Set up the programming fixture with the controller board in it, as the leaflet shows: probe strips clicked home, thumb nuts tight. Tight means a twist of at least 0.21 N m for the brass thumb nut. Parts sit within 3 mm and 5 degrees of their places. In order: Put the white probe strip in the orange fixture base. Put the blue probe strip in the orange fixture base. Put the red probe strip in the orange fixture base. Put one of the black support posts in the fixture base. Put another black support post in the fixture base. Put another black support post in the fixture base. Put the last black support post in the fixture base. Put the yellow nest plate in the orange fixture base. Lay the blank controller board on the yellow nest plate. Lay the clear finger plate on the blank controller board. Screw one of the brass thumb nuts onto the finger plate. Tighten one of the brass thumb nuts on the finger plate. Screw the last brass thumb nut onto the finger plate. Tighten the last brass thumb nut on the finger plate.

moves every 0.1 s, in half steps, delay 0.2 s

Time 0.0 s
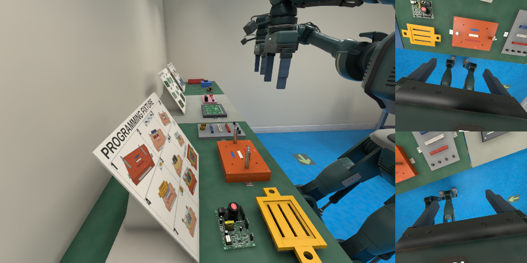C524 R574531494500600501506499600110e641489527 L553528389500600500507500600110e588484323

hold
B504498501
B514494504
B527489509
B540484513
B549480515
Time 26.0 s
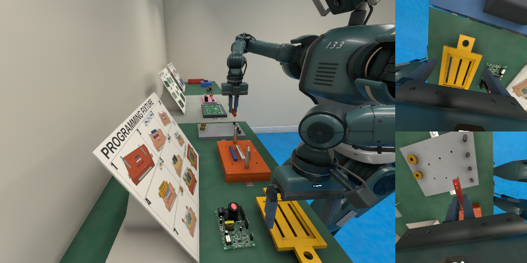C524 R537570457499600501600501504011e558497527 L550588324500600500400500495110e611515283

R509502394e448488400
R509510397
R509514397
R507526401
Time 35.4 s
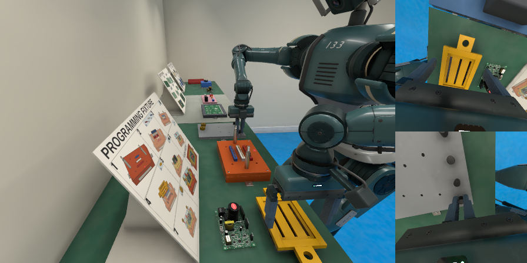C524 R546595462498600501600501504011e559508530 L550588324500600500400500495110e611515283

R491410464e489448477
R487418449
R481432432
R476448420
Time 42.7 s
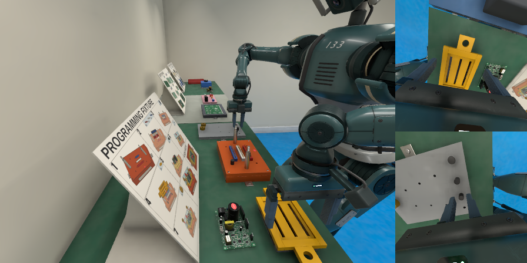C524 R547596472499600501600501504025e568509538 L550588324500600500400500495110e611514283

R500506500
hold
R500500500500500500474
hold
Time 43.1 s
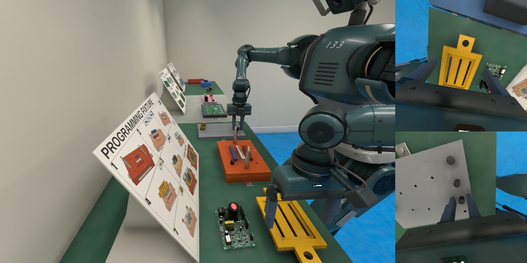C524 R546599472499600501600501504025e567511537 L550588324500600500400500495110e611514283

hold
hold
hold
hold
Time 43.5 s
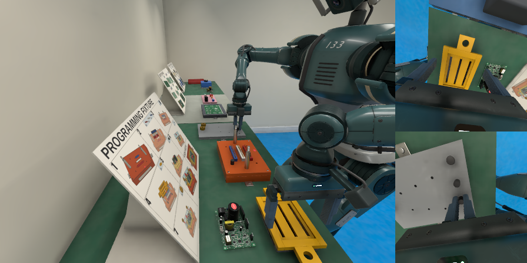C524 R546599472499600501600501504012e567511537 L550588324500600500400500495110e611514283

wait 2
R501476499
R501448496
R500424486e504462499
R500414472
R501416452
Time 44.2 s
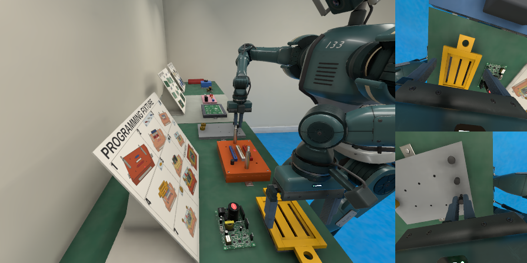C524 R546593472499600501600501504011e569509538 L550588324500600500400500495110e611514283

R501428435501500499500
R500444419
R499458409e435462421
R499470404e436464408
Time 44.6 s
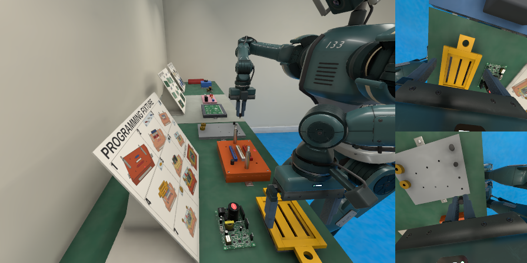C524 R547575462499600501600501504011e564500532 L550587324500600500400500495110e611514283

R499482401
R500490397
R499496395
R497502397
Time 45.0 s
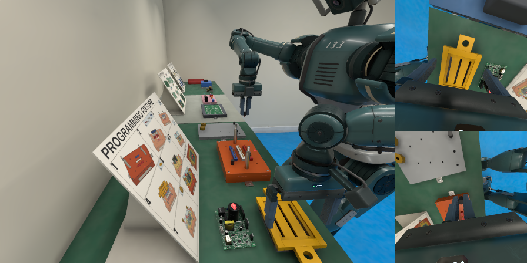C524 R547568438499600501600501504011e547492508 L550588324500600500400500495110e611515283

R497506397
R499512398
R497518400e483512399
R497528402e490516401
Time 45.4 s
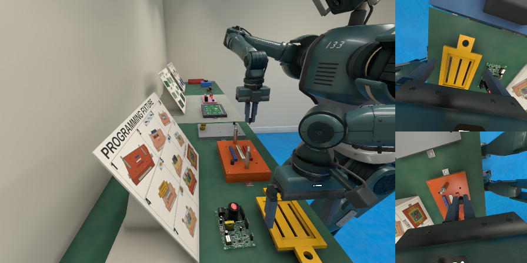C524 R547568418500600501600500504011e541493491 L550588324500600500400500495110e611515283

R499540407
R497560422
R497574442
R496570467
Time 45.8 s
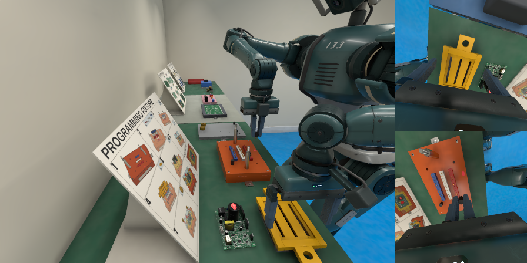C524 R547576394500600501600500504011e539500464 L550588324500600500400500495110e611515283

R497556489
R497532500
hold
hold
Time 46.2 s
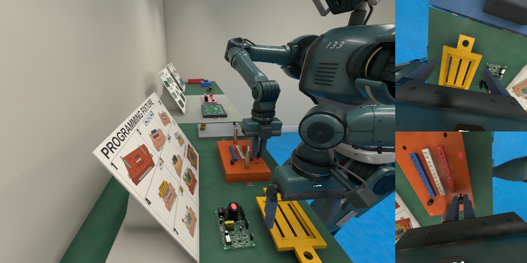C524 R547589388499600500600501504011e539507458 L550588324500600500400500495110e611515283

hold
R500502500
R499506499
R499510499
R500510500
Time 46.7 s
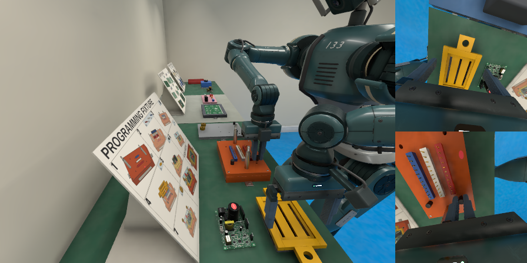C524 R547590388499600500600501504011e539508458 L550588324500600500400500495110e611515283

R500512500
R500516500
hold
hold
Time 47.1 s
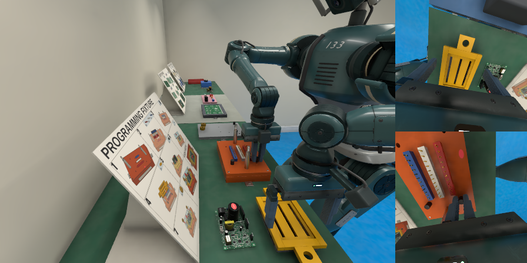C524 R547592388499600500600501504011e539509458 L550588324500600500400500495110e611515283

hold
R500502500500500500510
hold
hold
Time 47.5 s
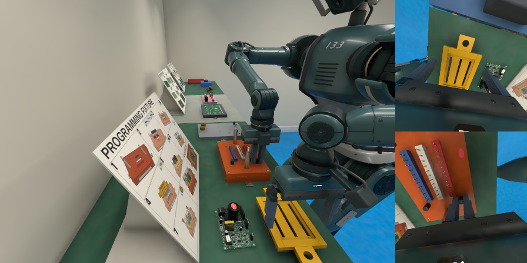C524 R547593388499600500600501504014e539509458 L550588324500600500400500495110e611515283

hold
R500486500
R500464500
R500448514
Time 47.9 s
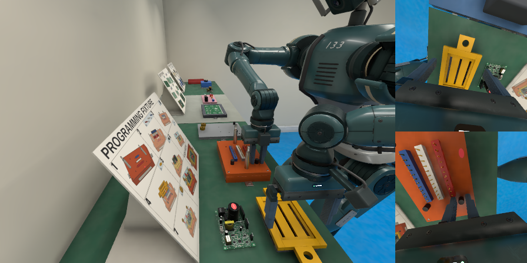C524 R547593388499600500600501504021e539509458 L550588324500600500400500495110e611515283

R501444538
R500450564500500500504
R501464585
R501478596
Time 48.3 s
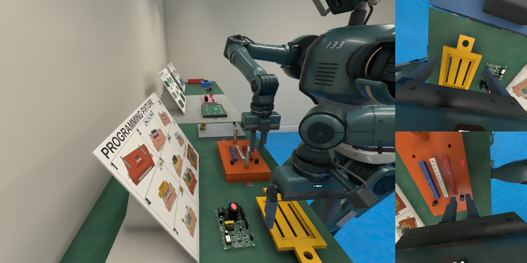C524 R547581396499600500600501504022e538501467 L550588324500600500400500495110e611515283

R501486602e510476599
R501490605e517478601
R501494605e524484599
R501498602
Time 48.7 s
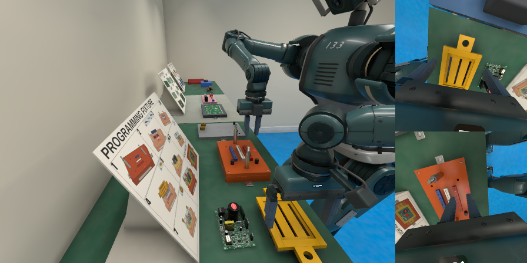C524 R547577417499600500600501504025e540496488 L550588324500600500400500495110e611515283

R501500602
R501502602
R501502602
R501504602
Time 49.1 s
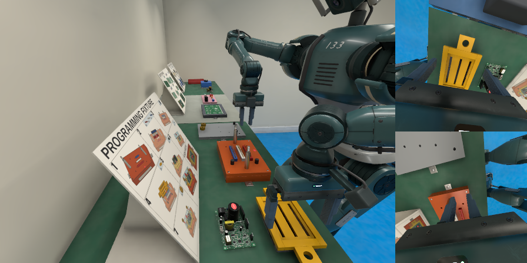C524 R546577440499600500600501504025e548496511 L550588324500600500400500495110e611515283

R501508599e569510589
R501514599e576514585
R500518598e582522579
R498528593500500500500
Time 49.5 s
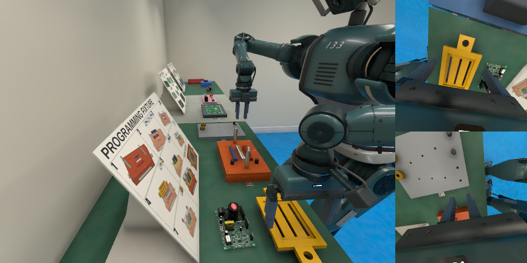C524 R546578459499600500600501504025e558497527 L550587324500600500400500495110e611515283

R499540588e582548562
R499550568e557546539
R499552540e525532517
R498538516e504520504
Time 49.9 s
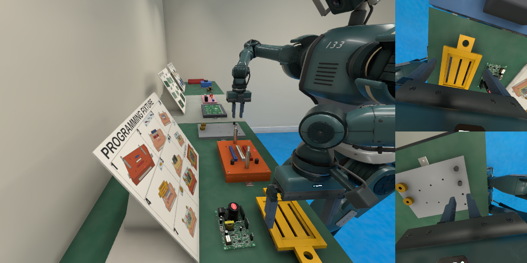C524 R546587481499600500600501504025e579507544 L550587324500600500400500495110e611515283

R499516501e499508501
Re497506497
hold
hold
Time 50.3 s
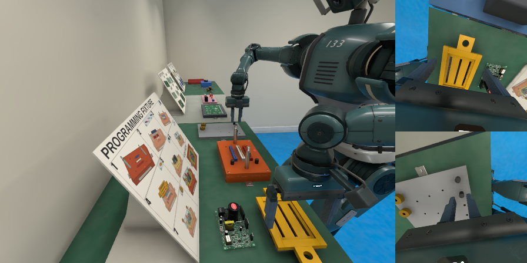C524 R546592483499600501600501504025e579510545 L550588324500600500400500495110e611515283

R500514500
R501530501
R501534501
R500528500e493520498
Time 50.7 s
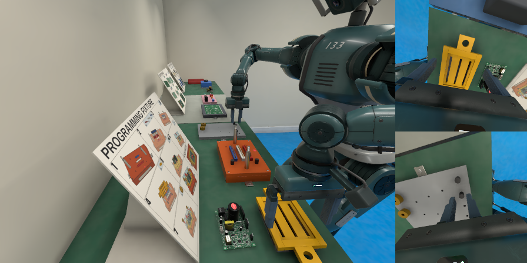C524 R546594482499600501600501504025e579511545 L550587324500600500400500495110e611515283

R500516500e500518500
hold
hold
R500498500500500500474
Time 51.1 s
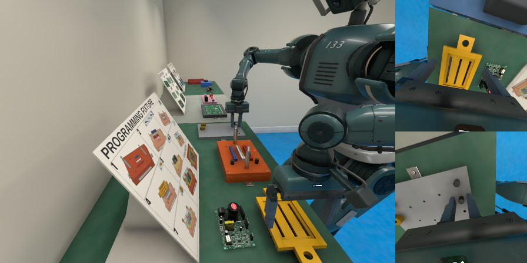C524 R546599483500600501600500504025e578514544 L550588324500600500400500495110e611515283

R500500500
hold
hold
hold
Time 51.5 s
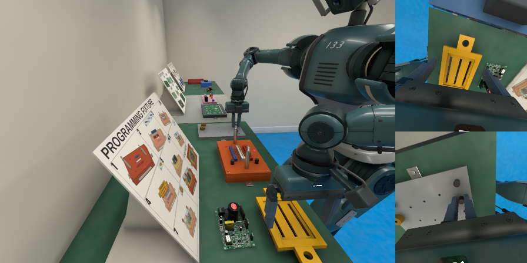C524 R546599483500600501600500504012e578514544 L550588324500600500400500495110e611515283

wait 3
R500476500
R497450497
R490430484
R481424466
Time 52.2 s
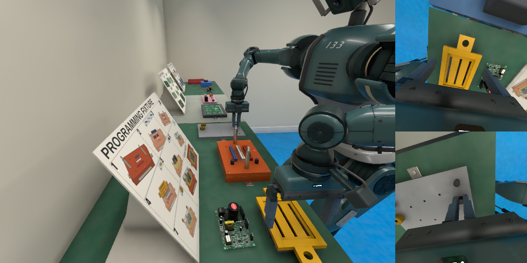C524 R546595483499600501600501504011e580513545 L550588324500600500400500495110e611515283

R467436446
R455458430e420466446
R448480420
R446494416
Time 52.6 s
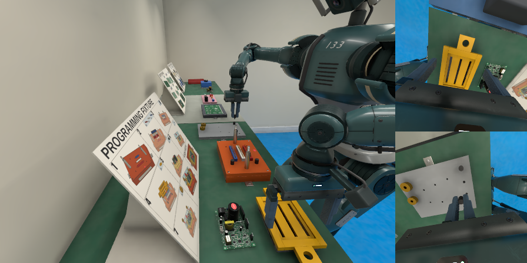C524 R541581473500600501600500504011e569507538 L550587324500600500400500495110e611515283

R448504414
R451508414
R456510412
R463510407
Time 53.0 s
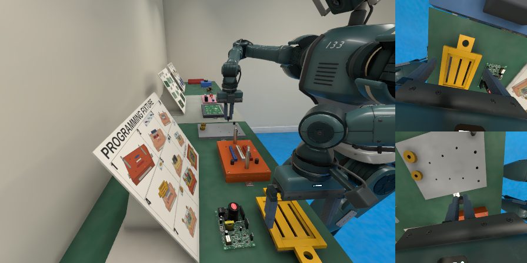C524 R531579457500600501600500504011e555505525 L550588324500600500400500495110e611515283

R475510402e452502410
R486510402
R500514405
R510522415499500501500
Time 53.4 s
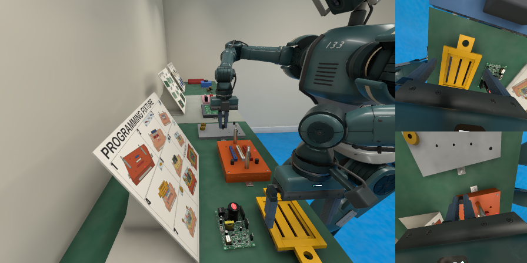C524 R523582434500600501600500504011e541507501 L550588324500600500400500495110e611515283

R509532444
R505534473
R500522494
R500508500
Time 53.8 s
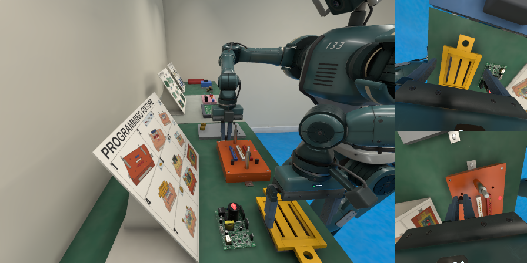C524 R524587418499600500600501504011e538511489 L550588324500600500400500495110e611515283

hold
hold
R500502503
R501504504
R501506504
